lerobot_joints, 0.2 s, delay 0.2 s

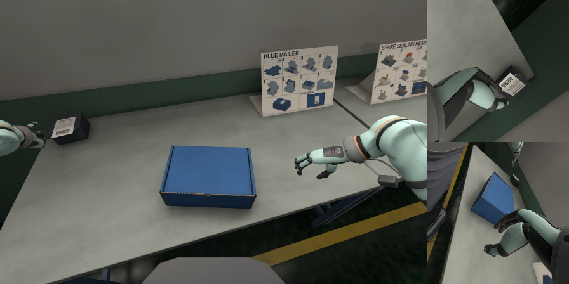R joints 13 57 1 121 119 -102 -3, 366 -275 1011, 0 0 -100, 34 94 0, 39, tips 13 13 104, 18 65 105, 3 65 105. L joints 32 90 -47 89 60 -38 -112, 535 602 1025, 92 37 -9, 8 4 100, 11, tips 12 -23 105, 13 -56 105, 6 -36 63. Torso joints 315. Base. Head 0 45. Camera 104 2 1443, 66 0 -75, 0 -100 0
{"right_j1.pos": 13.1, "right_j2.pos": 57.3, "right_j3.pos": 0.7, "right_j4.pos": 121.0, "right_j5.pos": 119.4, "right_j6.pos": -101.5, "right_j7.pos": -2.8, "right_grip.pos": 49, "right_thumb_x.pos": 12.7, "right_thumb_y.pos": 13.4, "right_thumb_z.pos": 104.3, "right_index_x.pos": 17.9, "right_index_y.pos": 64.9, "right_index_z.pos": 105.1, "right_middle_x.pos": 3.2, "right_middle_y.pos": 65.4, "right_middle_z.pos": 105.1, "left_j1.pos": 32.1, "left_j2.pos": 90.1, "left_j3.pos": -47.4, "left_j4.pos": 89.2, "left_j5.pos": 60.2, "left_j6.pos": -38.4, "left_j7.pos": -112.1, "left_grip.pos": 14, "left_thumb_x.pos": 12.4, "left_thumb_y.pos": -22.6, "left_thumb_z.pos": 104.8, "left_index_x.pos": 12.5, "left_index_y.pos": -56.0, "left_index_z.pos": 105.0, "left_middle_x.pos": 5.5, "left_middle_y.pos": -36.4, "left_middle_z.pos": 62.5, "t1.pos": 315.3, "forward.pos": 0.0, "left.pos": 0.0, "turn_left.pos": 0.0, "pan.pos": 0.0, "tilt.pos": 45.0}

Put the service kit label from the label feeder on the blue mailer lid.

{"right_j1.pos": 13.2, "right_j2.pos": 57.2, "right_j3.pos": 0.6, "right_j4.pos": 120.9, "right_j5.pos": 119.4, "right_j6.pos": -101.5, "right_j7.pos": -2.8, "right_grip.pos": 49, "right_thumb_x.pos": 12.7, "right_thumb_y.pos": 13.1, "right_thumb_z.pos": 104.3, "right_index_x.pos": 17.9, "right_index_y.pos": 64.9, "right_index_z.pos": 105.0, "right_middle_x.pos": 3.3, "right_middle_y.pos": 65.5, "right_middle_z.pos": 105.0, "left_j1.pos": 32.0, "left_j2.pos": 82.6, "left_j3.pos": -48.9, "left_j4.pos": 81.0, "left_j5.pos": 55.4, "left_j6.pos": -34.7, "left_j7.pos": -114.4, "left_grip.pos": 14, "left_thumb_x.pos": 12.2, "left_thumb_y.pos": -22.0, "left_thumb_z.pos": 104.0, "left_index_x.pos": 12.3, "left_index_y.pos": -56.3, "left_index_z.pos": 105.0, "left_middle_x.pos": 5.5, "left_middle_y.pos": -36.3, "left_middle_z.pos": 62.9, "t1.pos": 315.3, "forward.pos": -0.1, "left.pos": -0.2, "turn_left.pos": 0.0, "pan.pos": 0.0, "tilt.pos": 45.0}
